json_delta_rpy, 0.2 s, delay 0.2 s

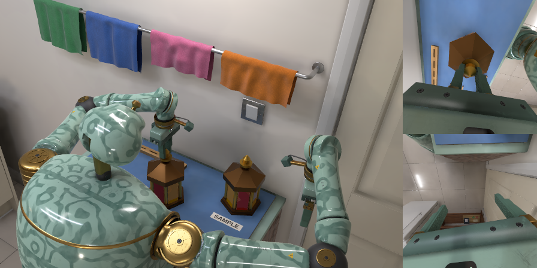R 410 -434 274, 0 -1 -100, 98 20 0, 110. L 441 79 223, 1 1 -100, -100 -2 -1, 26. Base. Camera -446 -561 1119, 70 39 -60, 52 -86 4

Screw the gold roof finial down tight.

{"left": {"rotation": {"roll": 0.0, "pitch": 0.0, "yaw": -0.2}, "grip": 0.34}}
